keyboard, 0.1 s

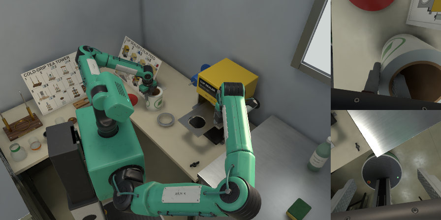R 226 878 740, 0 100 0, 35 0 -94, 110. L -117 1299 1388, -1 100 -1, 77 1 64, 20. Base. Camera 2152, 0 71 70, 100 0 0

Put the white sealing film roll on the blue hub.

L> r12 w1 x20
